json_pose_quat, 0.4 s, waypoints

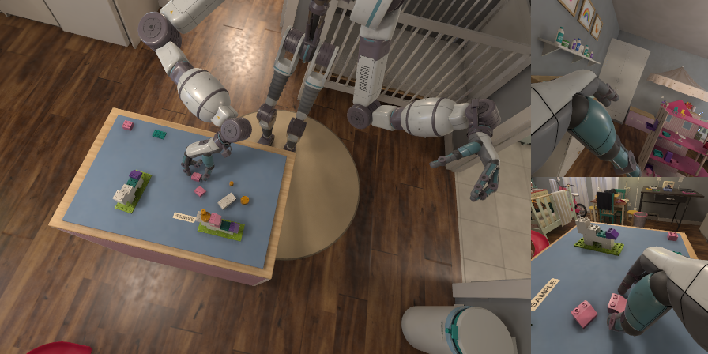R 728 -130 35, 47 8 -88, 19 -98 1, 25, tips 22 26 154, 22 89 155, 8 54 93. L 470 638 323, 79 -43 -43, -60 -69 -41, 119, tips 21 13 152, 30 -130 154, 6 -130 154. Base. Camera 1041 196 1022, -40 -8 -91, -43 90 11
{"right": {"position": [0.728, -0.130, 0.035], "rotation": [0.020, -0.964, -0.091, -0.248], "gripper": 0.025, "thumb": [0.022, 0.026, 0.154], "index": [0.022, 0.089, 0.155], "middle": [0.008, 0.054, 0.093]}, "left": {"position": [0.470, 0.638, 0.323], "rotation": [0.005, 0.749, -0.395, 0.532], "gripper": 0.119, "thumb": [0.021, 0.013, 0.152], "index": [0.030, -0.130, 0.154], "middle": [0.006, -0.130, 0.154]}, "base": [0.000, 0.000, 0.000]}

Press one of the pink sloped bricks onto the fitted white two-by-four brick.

{"right": {"position": [0.728, -0.130, 0.034], "gripper": 0.016, "thumb": [0.022, 0.033, 0.153], "index": [0.023, 0.083, 0.155], "middle": [0.008, 0.055, 0.093]}}
